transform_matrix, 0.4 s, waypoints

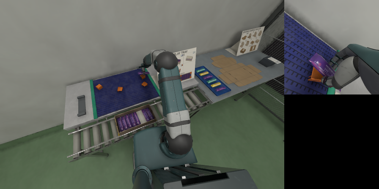R 737 61 927, -7 -2 -100, 99 8 -7, 29, tips 15 23 124, 21 67 126, 4 67 125. Base. Head -7 56. Camera 11 164 1607, 56 -7 -83, -12 -99 0
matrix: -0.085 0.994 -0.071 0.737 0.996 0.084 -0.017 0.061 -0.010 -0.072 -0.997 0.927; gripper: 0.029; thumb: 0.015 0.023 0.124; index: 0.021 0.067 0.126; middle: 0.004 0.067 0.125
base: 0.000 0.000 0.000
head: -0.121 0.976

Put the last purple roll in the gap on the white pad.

matrix: 0.232 0.948 -0.219 0.591 0.964 -0.194 0.181 0.063 0.129 -0.254 -0.959 0.933; gripper: 0.014; thumb: 0.016 0.038 0.120; index: 0.020 0.056 0.123; middle: 0.004 0.061 0.123
